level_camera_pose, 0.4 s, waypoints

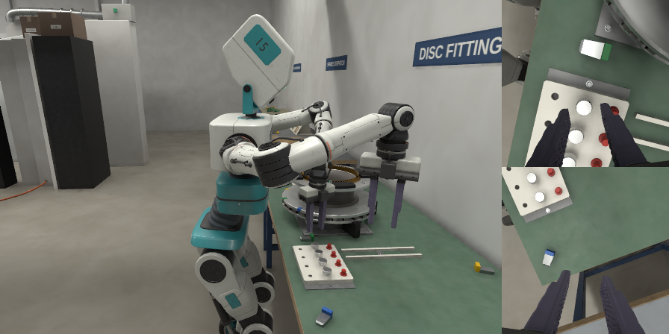R 328 353 725, 0 100 0, 89 1 -45, 42. L 241 558 1091, 0 100 1, 90 0 45, 42. Base. Camera 665, 0 28 96, 100 1 0
R582588431500600500589501455042 L560639523500600501590500545042 B500500500

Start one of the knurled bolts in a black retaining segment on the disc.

L560647521500600500586500550042
